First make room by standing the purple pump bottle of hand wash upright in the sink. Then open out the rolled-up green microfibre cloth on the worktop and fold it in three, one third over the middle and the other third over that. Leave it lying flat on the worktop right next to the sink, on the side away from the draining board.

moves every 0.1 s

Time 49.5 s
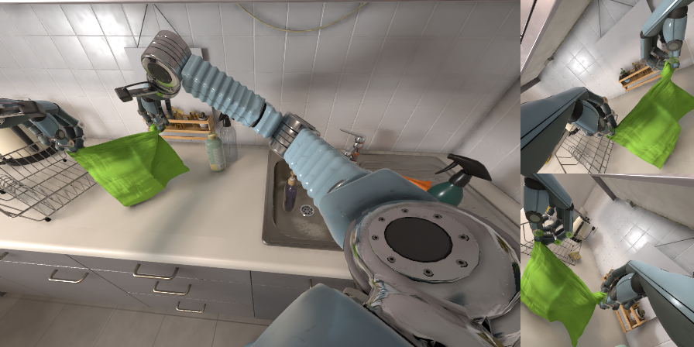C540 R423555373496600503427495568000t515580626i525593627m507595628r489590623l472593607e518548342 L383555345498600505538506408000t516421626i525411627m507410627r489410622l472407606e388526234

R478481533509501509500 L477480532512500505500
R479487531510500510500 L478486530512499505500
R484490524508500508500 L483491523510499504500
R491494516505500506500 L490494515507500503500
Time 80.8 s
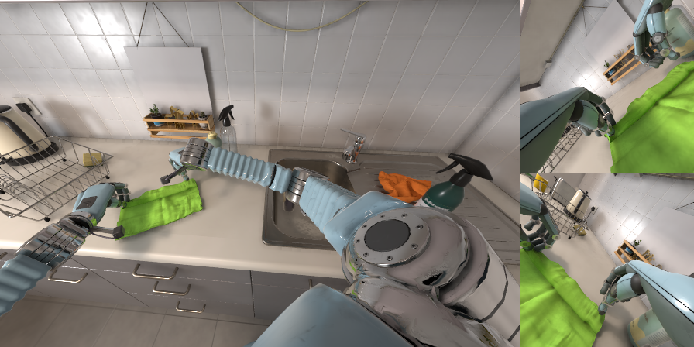C540 R428603373494600506435491576024t516569626i525609627m507609627r489610623l472613606e529579332 L385610346489593535527537411000t516421626i524407627m507407627r489410623l472407606e393574221

R500500500498500498500
R499501501495501496500
R498501502493502494500
R498502502490502492500
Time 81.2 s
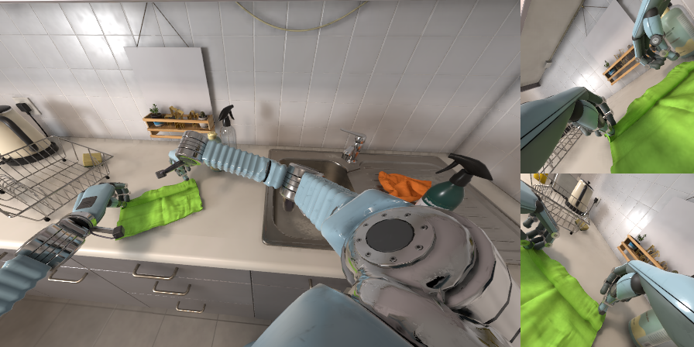C540 R428603373500600500436500577023t516569626i525609627m507609627r489610623l472613606e526577333 L385610346489593535527537411000t516421626i524407627m507407627r489410623l472407606e393574221

R498502502488502491500
R498502503488502490500
R498502502489502491500
R499503501491502493500
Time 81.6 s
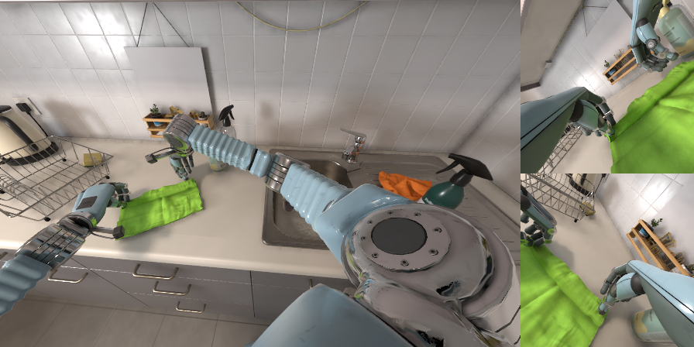C540 R428605373515597480441525576023t516569626i525609627m507609627r489610623l472613606e516570335 L385610346489593535527537411000t516421626i524407627m507407627r489410623l472407606e393574221

R500506500494501495500
R500509500497500497500
R501511499
R502510498
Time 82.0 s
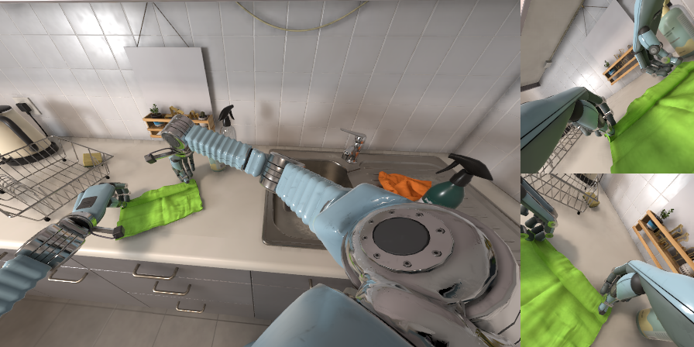C540 R428609373519595475442531575023t516569626i525609627m507609627r489610623l472613606e513569334 L385610346489593535527537411000t516421626i524407627m507407627r489410623l472407606e393574221

R503506496
R504502495
R503500496
hold
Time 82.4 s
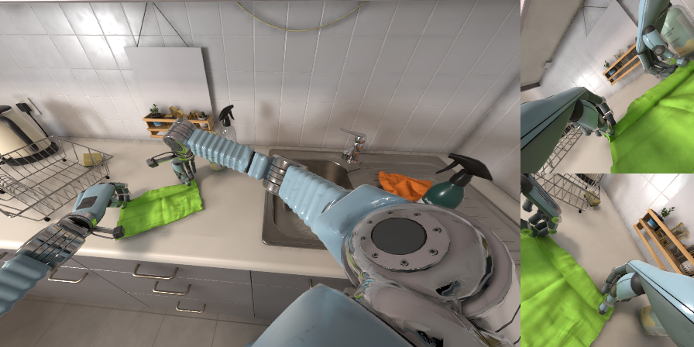C540 R429610371519595476442531575023t516569626i525609627m507609627r489610623l472613606e514571334 L385610346489593535527537411000t516421626i524407627m507407627r489410623l472407606e393574221

hold
Rt500500502i500495500m500495500r500495500l500495500
Rt500503500
Rt500504500i500495500m500495500r500495500l500495500
Rt500504499i500495500m500495500r500495500l500495500
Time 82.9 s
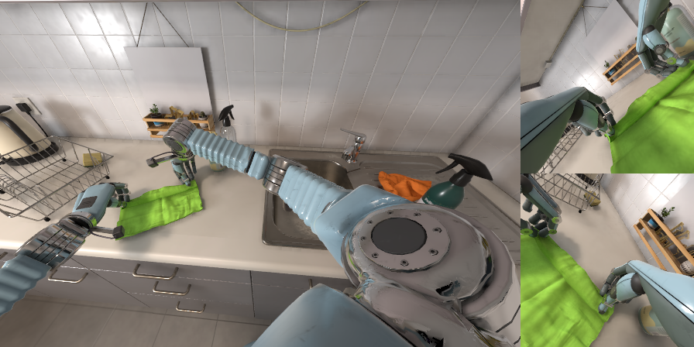C540 R429610371519595476442531575016t516571627i525604627m507604627r489605623l472608606e514571334 L385610346489593535527537411000t516421626i524407627m507407627r489410623l472407606e393574221

Ri500495500m500495500r500495500l500495500
Ri500495500m500495500r500495500l500495500
Rt500500499i500495500m500495500r500495500l501495500
Rt500505500i500495500m500495500r500495500l501495500
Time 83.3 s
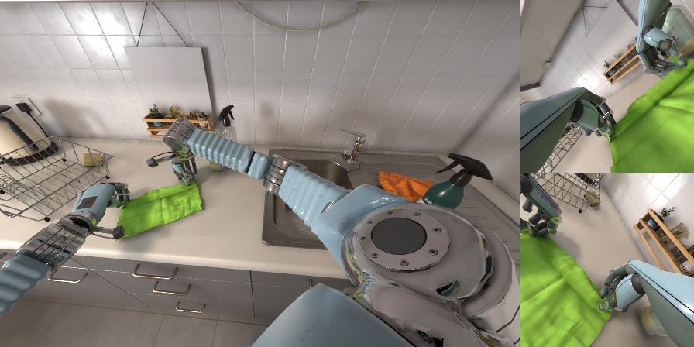C540 R429610371519595476442531575007t516574626i525598627m507598627r489599623l472602606e514571334 L385610346489593535527537411000t516421626i524407627m507407627r489410623l472407606e393574221

Ri500495500m500495500r500495500l500495500
Ri500495500m500495500r500495500l500495500
Rt500499500i500495500m500495500r500494500l500495500
Rt500505499i500495500l500495500
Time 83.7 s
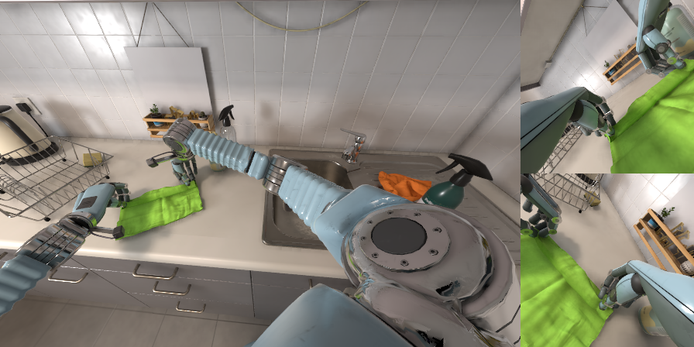C540 R429610371519595476442531575000t516577627i525593627m507593627r489593623l472596606e514571334 L385610346489593535527537411000t516421626i524407627m507407627r489410623l472407606e393574221

Rt500507498
Rt500503499i499498500
Rt501508497i498495498m499496499
Rt501514495i497492497m499494498
